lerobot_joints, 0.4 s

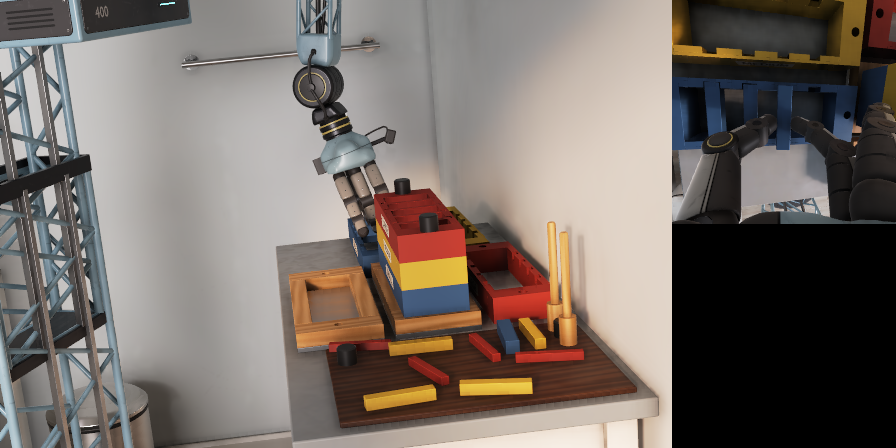R joints -52 69 3 117 49 -24 70, 427 383 73, 32 -2 -95, 39 -91 15, 16, tips 0 -21 176, 30 113 167, 0 18 178, -30 114 166. Torso joints 819. Base. Camera 1041 -1423 537, -35 91 -24, 94 33 -9
{"j1.pos": -51.9, "j2.pos": 69.0, "j3.pos": 2.5, "j4.pos": 116.8, "j5.pos": 49.0, "j6.pos": -24.0, "j7.pos": 70.2, "grip.pos": 11, "thumb_x.pos": 0.0, "thumb_y.pos": -21.1, "thumb_z.pos": 176.4, "index_x.pos": 30.3, "index_y.pos": 113.2, "index_z.pos": 166.5, "middle_x.pos": 0.0, "middle_y.pos": 18.5, "middle_z.pos": 178.2, "ring_x.pos": -30.3, "ring_y.pos": 114.5, "ring_z.pos": 165.6, "t1.pos": 819.2, "forward.pos": 0.0, "left.pos": 0.0, "turn_left.pos": 0.0}

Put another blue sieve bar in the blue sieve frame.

{"j1.pos": -51.8, "j2.pos": 69.3, "j3.pos": 2.5, "j4.pos": 116.4, "j5.pos": 48.9, "j6.pos": -23.9, "j7.pos": 70.2, "grip.pos": 1, "thumb_x.pos": 0.0, "thumb_y.pos": -19.5, "thumb_z.pos": 175.4, "index_x.pos": 30.3, "index_y.pos": 118.7, "index_z.pos": 161.6, "middle_x.pos": 0.0, "middle_y.pos": 15.0, "middle_z.pos": 176.9, "ring_x.pos": -30.3, "ring_y.pos": 119.1, "ring_z.pos": 161.6, "t1.pos": 819.2, "forward.pos": 0.1, "left.pos": 0.0, "turn_left.pos": 0.0}
